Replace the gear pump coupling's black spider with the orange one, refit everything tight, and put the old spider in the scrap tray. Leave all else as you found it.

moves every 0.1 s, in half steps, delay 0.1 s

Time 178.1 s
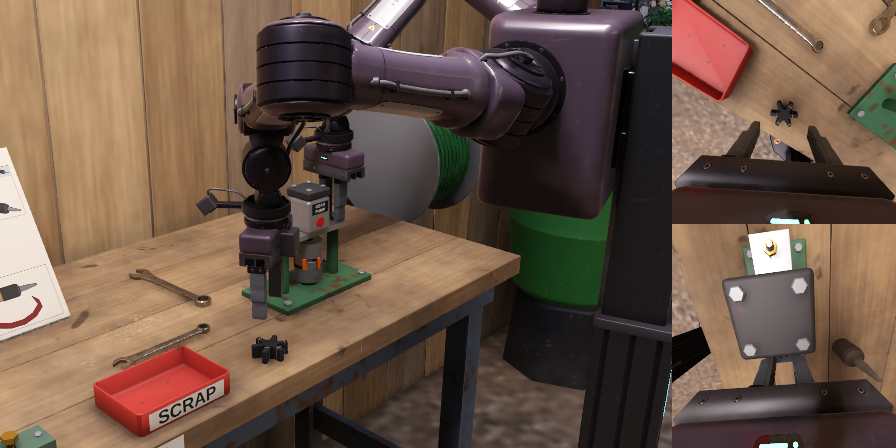C520 R499618582500600500425500566022e549504619 L476627507500600500522500598068e493530440

hold
hold
R502498502500502500478
hold
hold
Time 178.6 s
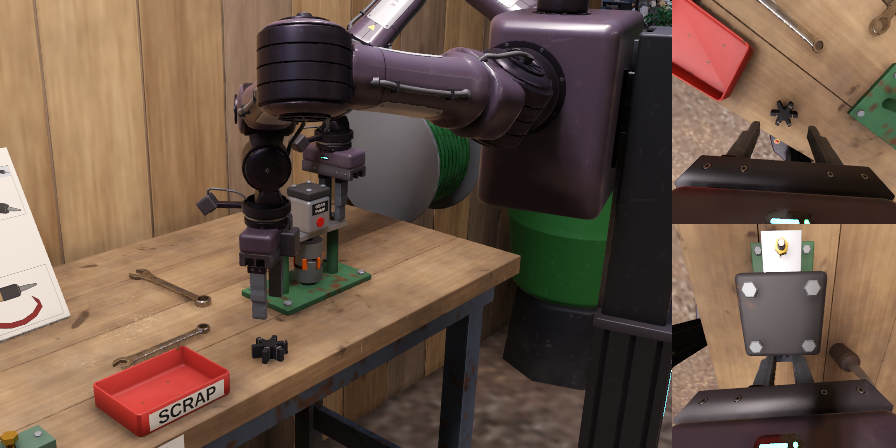C520 R499618582500600500422500563022e549504619 L476627507500600500522500598068e493530440

R504500501
hold
hold
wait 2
R504500501500548502500
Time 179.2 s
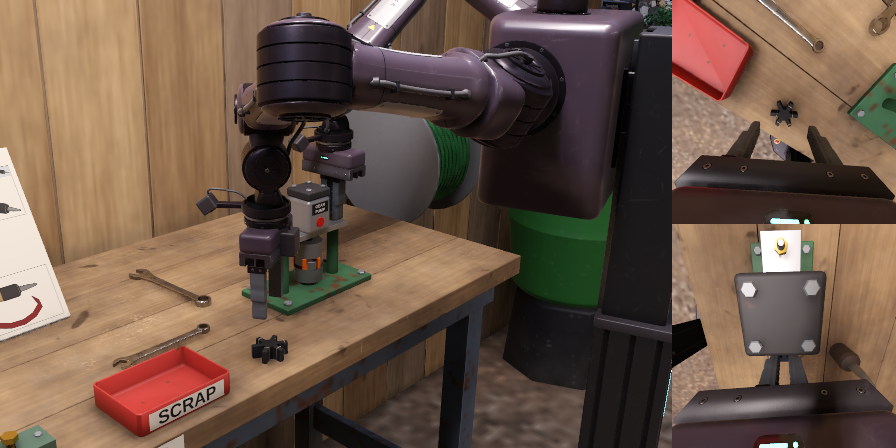C520 R499618582500600500422500563012e549504619 L476627507500600500522500598068e493530440

R504500501500598502500
R504500501500614500500
R504500501500614500500
R504500501500614500500
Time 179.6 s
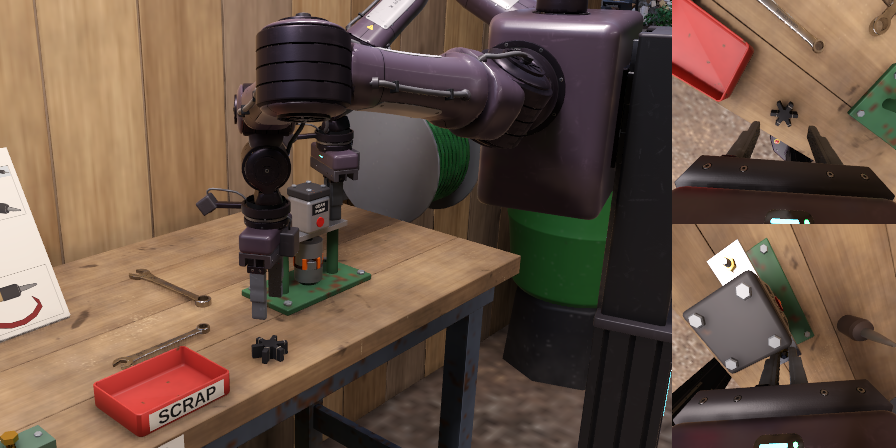C520 R499618582500600500470500595012e549508624 L476627507500600500522500598068e493530440

R504500501498614500500e495530517
R504500501498616500500
R504500501500616500500
R504500501500614500500
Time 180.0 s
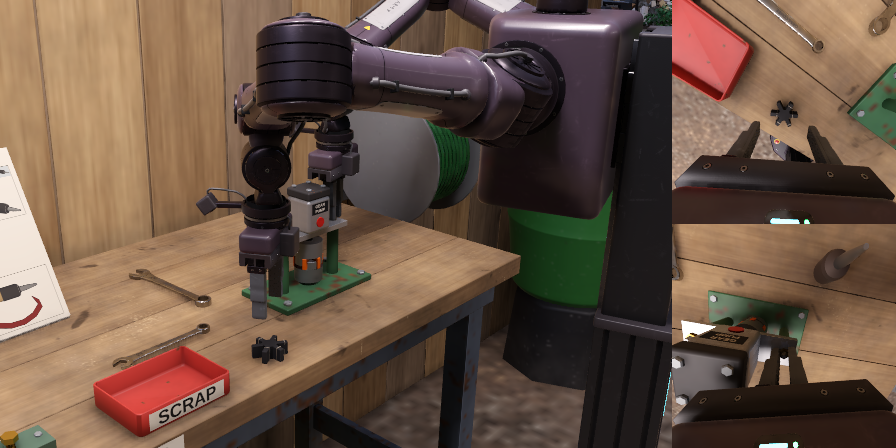C520 R499618582500600500555500583012e548515628 L476627507500600500522500598068e493530440

R504500501500614500500e496528512
R504500501500616500500
R504500501500616500500e497524508
R504500501500614500500e498504500
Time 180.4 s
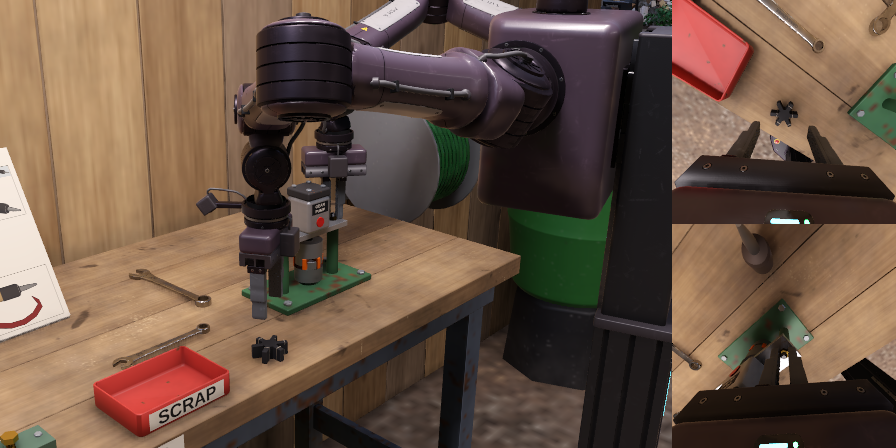C520 R499618582500600500599500510012e548522632 L476627507500600500522500598068e493530440

R504500501500610500500
R502500500500584500500e496512501
R502500500500556500500e498496498
R502500500500544500500e497488491
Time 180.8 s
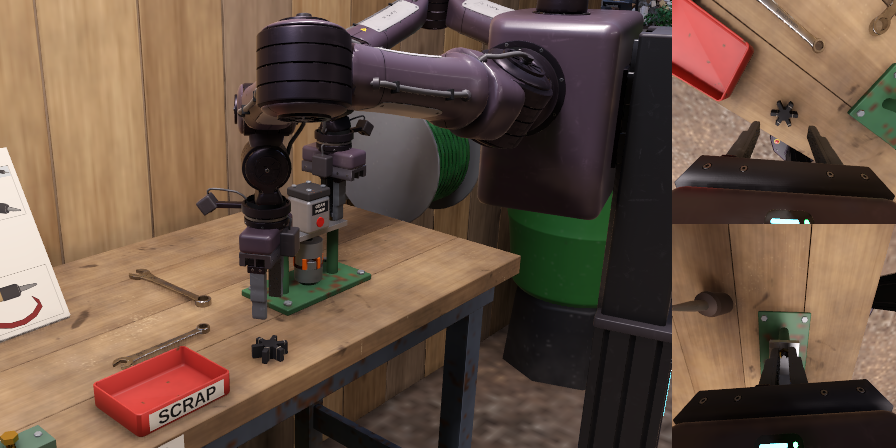C520 R499618582500600500578500437012e547524632 L476627507500600500522500598068e493530440

R502500500500542500500
R502500500500544500500
R502500500500544502500e498510502
R502500500500544502500
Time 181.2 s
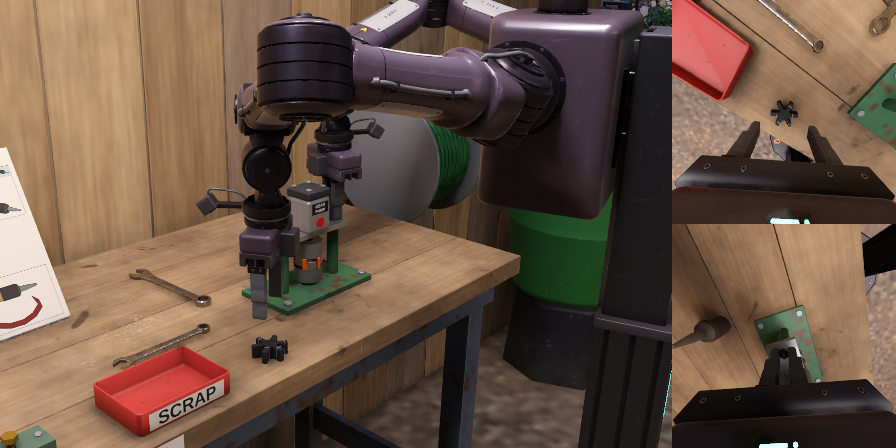C520 R499618582500600500553500415012e547523632 L476627507500600500522500598068e493530440

R502500500500542500500e498500498
R502500500500528500500
hold
hold
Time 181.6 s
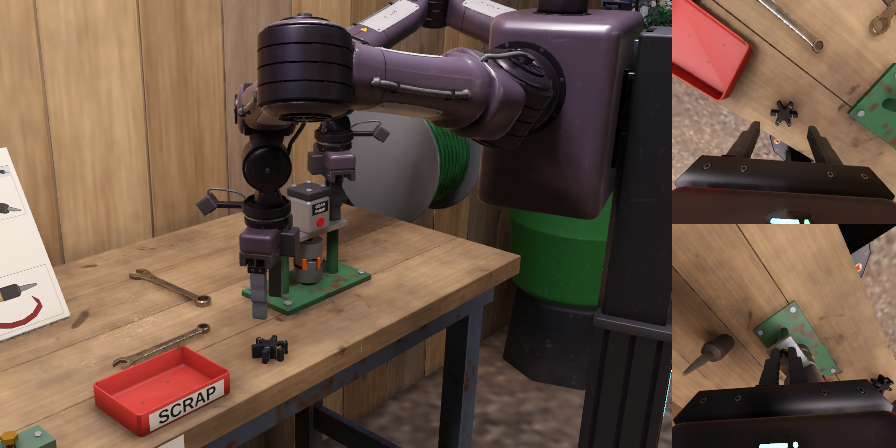C520 R499618582500600500529500404012e547523632 L476627507500600500522500598068e493530440

R502500500500504500518 L502514500
L504532503
L504548503e486528510
L502556500e486542510
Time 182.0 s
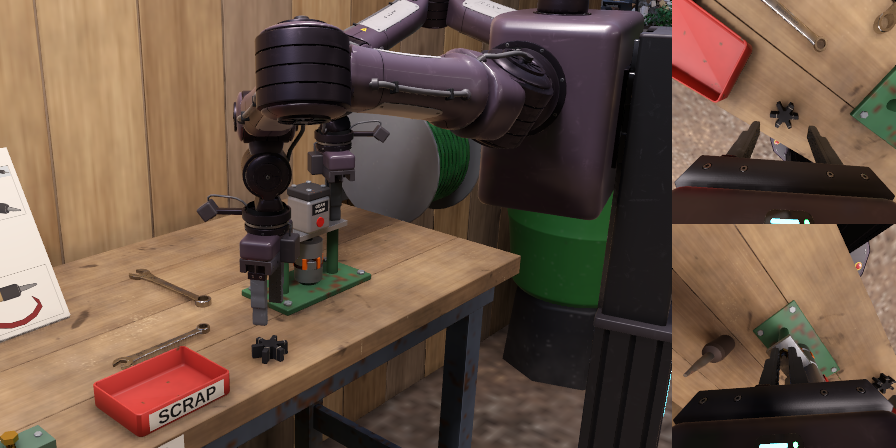C520 R499618582500600501528500404012e547523632 L476631507500600500522500598068e492531441

L502554498e489538508
R504498501 L502544500e493534505
L504532501
L504520503
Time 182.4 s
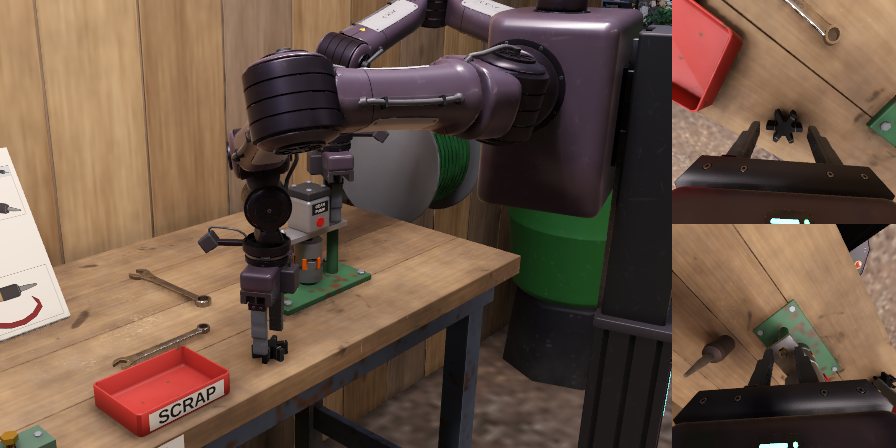C520 R499618582500600501527500404030e547523632 L476643507500600500522500598068e490540443

L502508502
hold
L502498500
hold
L504498501500500500481
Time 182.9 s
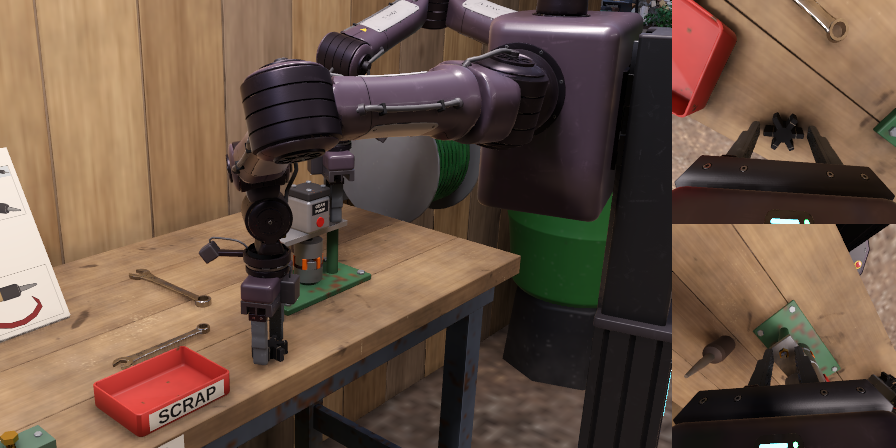C520 R499618582500600501527500404030e547523632 L476646507500600500522500598068e490541443

hold
hold
L502498500
hold
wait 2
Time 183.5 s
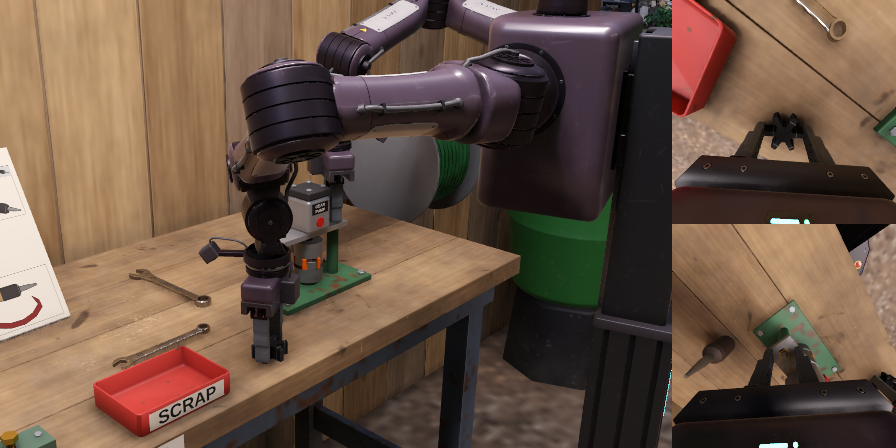C520 R499618582500600500527500404030e547523632 L476646507500600500522500598054e490541443

hold
R504480501e502484498 L502482500
R504458501e511462498 L502462500
R509438506500500502500e523446498 L502442498
R522430516e536446506 L499428494
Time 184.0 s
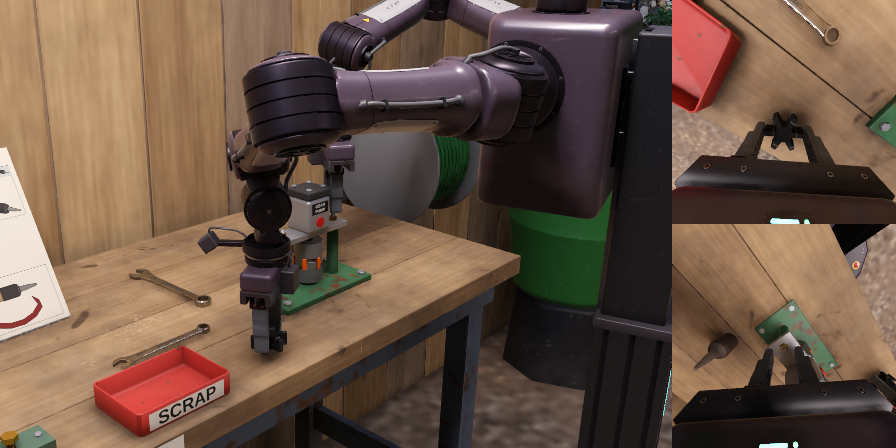C520 R499612582500600500527500404030e549519632 L476640507500600500522500598054e490539442

R541436533e554446519 L484420483
R561452550e569458534 L468424471
R573468563e579480549 L452444456
R578480567e584496554 L439466441
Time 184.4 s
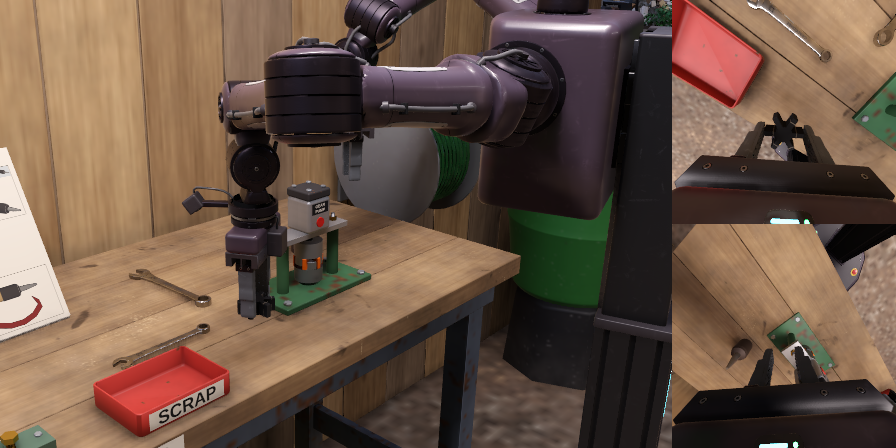C520 R510600591499600500527501404030e561508636 L470624501500600501522499598054e495536436

R577486565e586492542 L430484434
R571486560e584488530 L430496432
R559488550e573496524 L437500437
R548492540 L444498444
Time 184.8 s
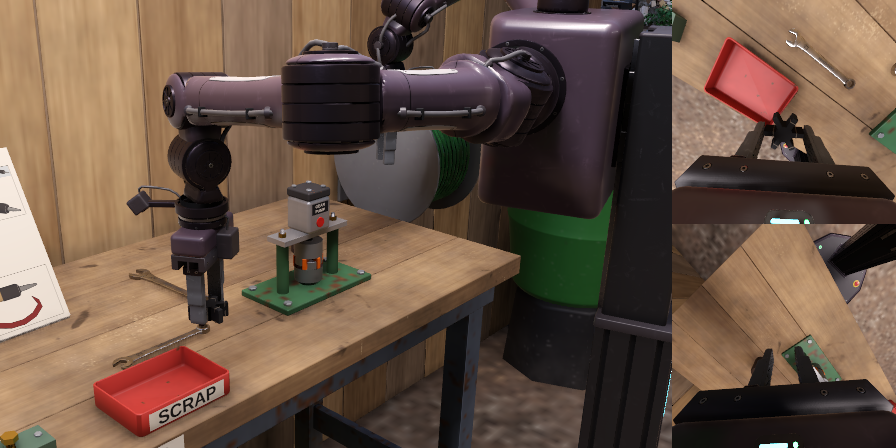C520 R525596604499600500527500404030e581506647 L455621487501600501522499598054e500537432

R536494528 L453498454
R525496518 L463498464
R513498510 L474498475
R506498503 L484498483
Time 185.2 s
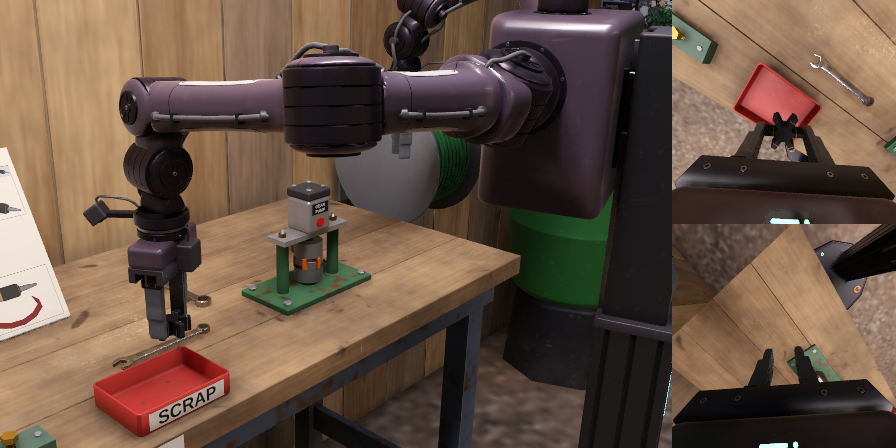C520 R532595610500600500527500404030e592508650 L445621477501600500522500598054e500537431

L493498491
L500498498
hold
hold
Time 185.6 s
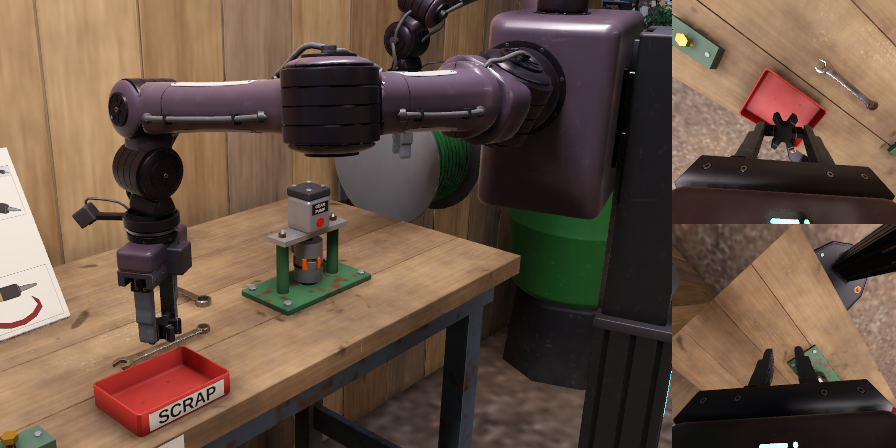C520 R532595610500600500527500404030e592508650 L443621475500600500522500598054e499537432

hold
hold
L502514500
L502532500
L502550500
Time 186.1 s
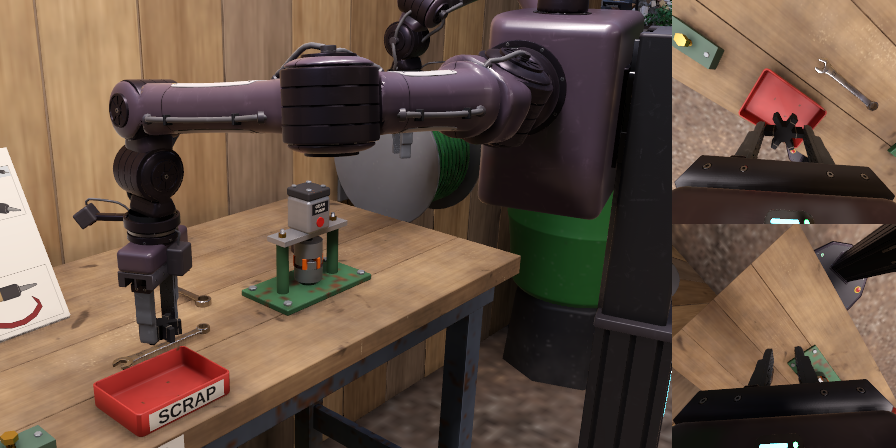C520 R532595610500600500527500404030e592508650 L443623476500600500522500598054e499537432

L502562500
L502564500
L502556500
L502544500
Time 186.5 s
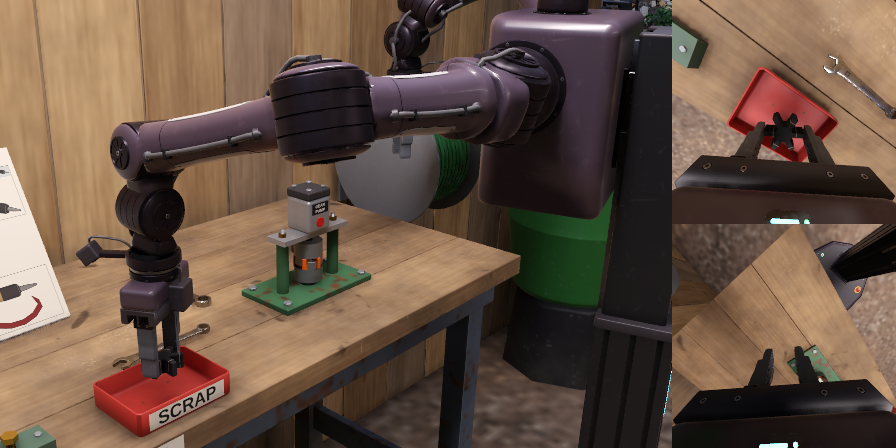C520 R532595610500600500527500404030e592508650 L443636475501600500522500598054e497540434

L502532502
L504520503
L504510501
L502504500
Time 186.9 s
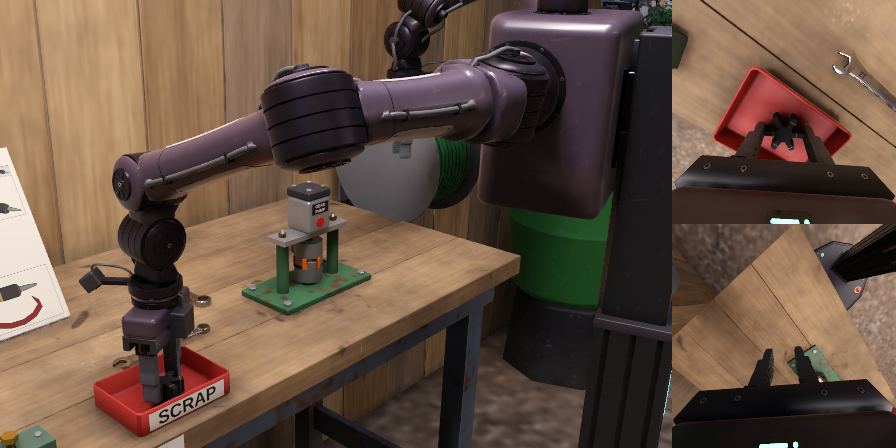C520 R532595610500600500527500404030e592508650 L442644476500600500522500598054e495542435

hold
hold
L502500500500500500512
hold
hold
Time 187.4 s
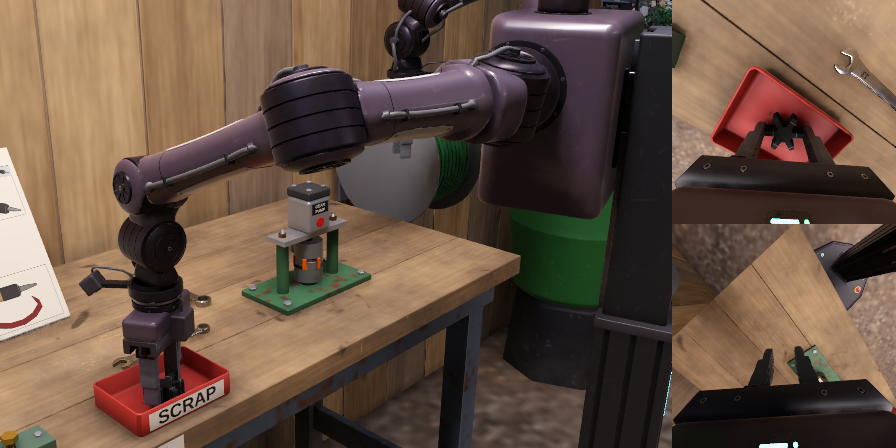C520 R532595610500600500527500404030e592508650 L442645476500600500522500598054e495542436

hold
hold
L504496501
hold
hold
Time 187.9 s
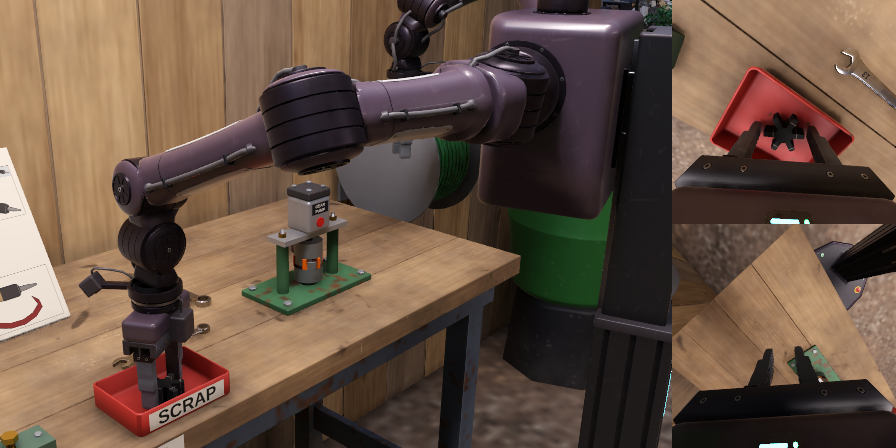C520 R532595610500600500527500404030e592508650 L442645476500600500522500598066e495542436

hold
R502500502500500500538 L502482500
L502464500
L502446500
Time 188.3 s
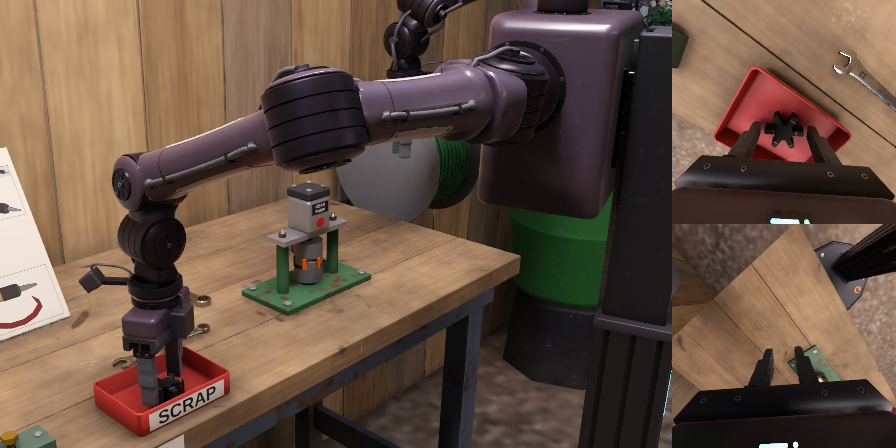C520 R532595610500600500527500404030e592508650 L442643476500600500522500598066e496542435

L504432501
L504420501e510480491
L504414501e507478495
L504416501e504478499
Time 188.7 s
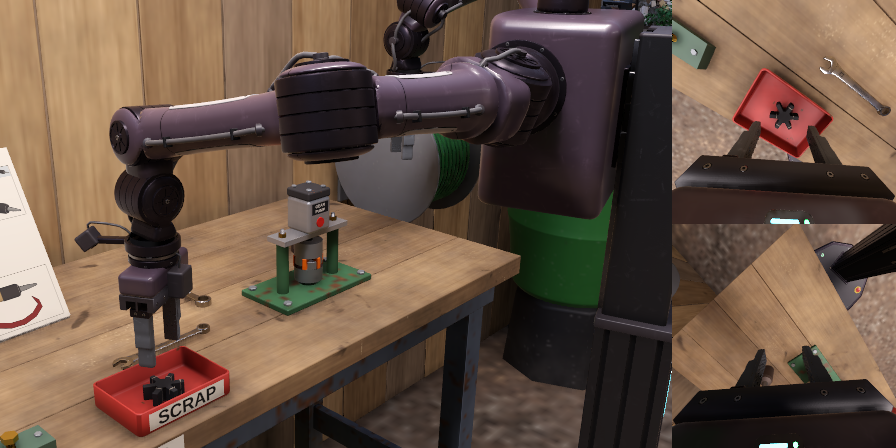C520 R532595610500600500527500404058e592508650 L442627475500600501522500598066e499539432

L502426500e499470506
L502438502e498458510
L502450500e501460508
L504464501e501468508
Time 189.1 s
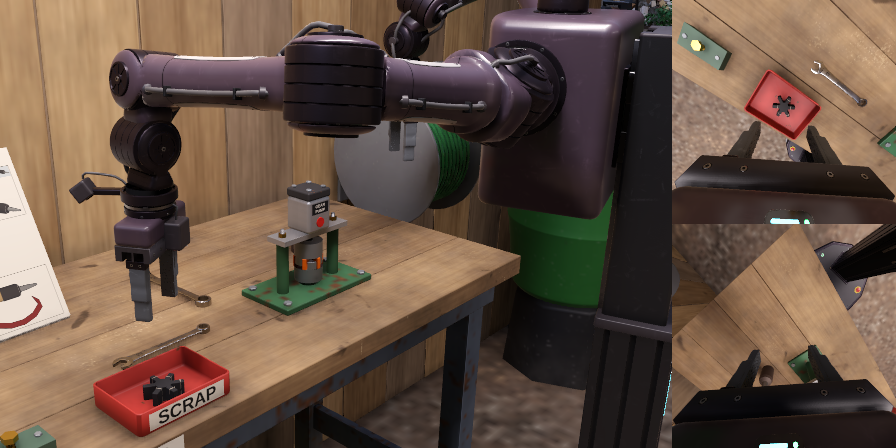C520 R532595610500600500527500404068e592508650 L442612476500600500522500598066e500533432

L504476501e499476508
L502486500e497486508
Le497496504
hold
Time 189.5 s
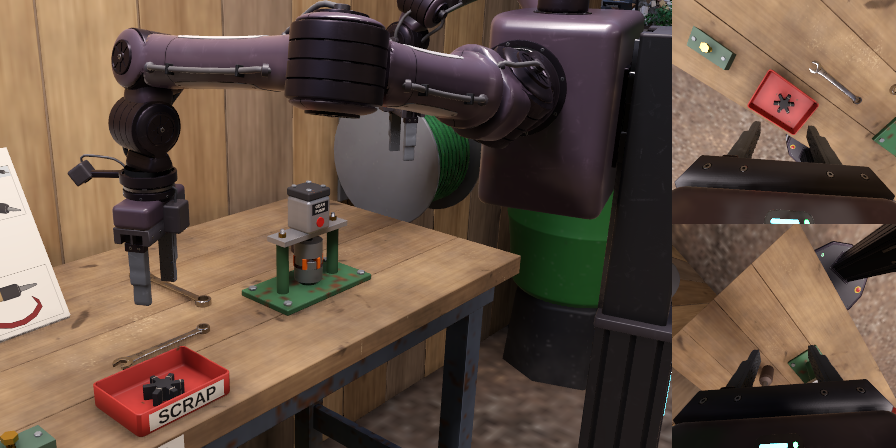C520 R532595610500600500527500404068e592508650 L442608476500600500522500598066e501528432

hold
hold
hold
hold
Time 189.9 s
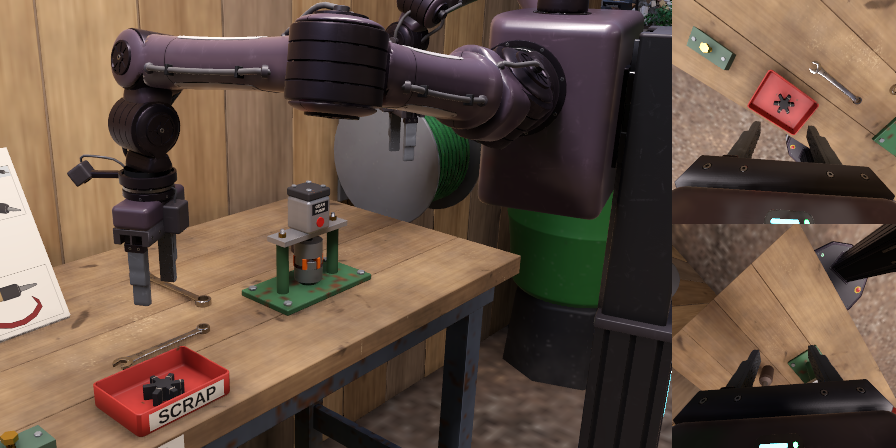C520 R532595610500600500527500404068e592508650 L442608476500600500522500598066e501528432

hold
hold
hold
hold
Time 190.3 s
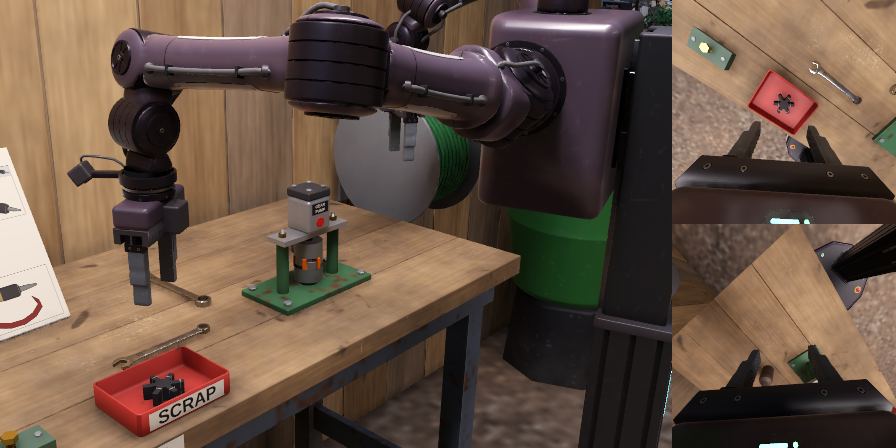C520 R532595610500600500527500404068e592508650 L442608476500600500522500598066e501528432

done
